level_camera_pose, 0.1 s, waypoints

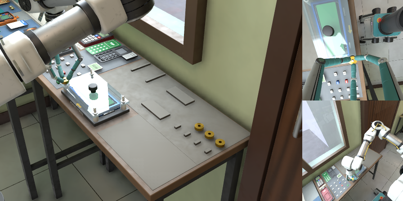R -277 719 1107, 0 100 0, -100 0 5, 15, tips 0 -12 197, 15 5 197, -10 9 197. Base. Camera 782, 0 59 81, 100 -1 0
R431680527500600500400500505015t500500500i500500500m500500500 B500500500

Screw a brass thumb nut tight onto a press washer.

R431683527500600500411500545000t500513496i476490492m519485492
